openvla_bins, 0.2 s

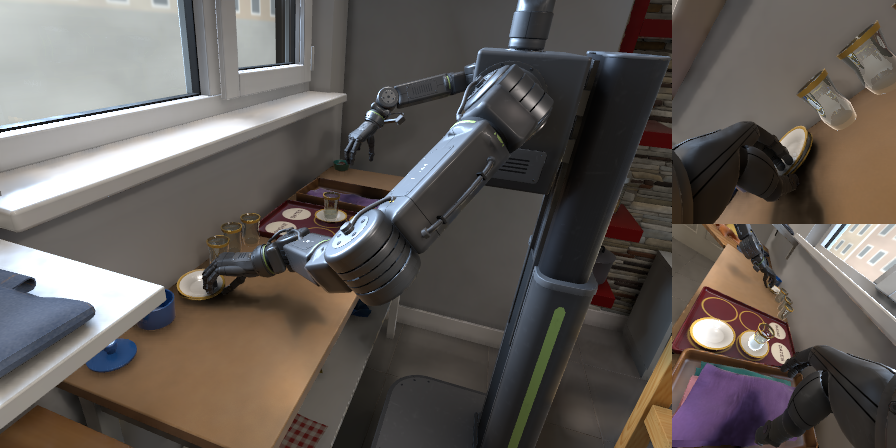R 79 -203 1284, -5 90 43, -82 21 -54, 70, tips 13 -2 105, 20 80 106, 6 81 105, -8 34 55, -18 33 50. L -242 132 848, -50 77 41, 86 48 14, 12, tips 13 -28 104, 18 -52 105, 3 -53 105, -10 -53 102, -23 -49 92. Base. Camera 514, 5 -90 -43

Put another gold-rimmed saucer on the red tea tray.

128 128 128 128 128 128 220 128 128 128 128 128 128 128 128 128 128 128 128 128 128 128 135 129 126 128 128 128 0 128 128 128 128 128 128 128 127 129 128 129 128 128 128 128 128 128 128
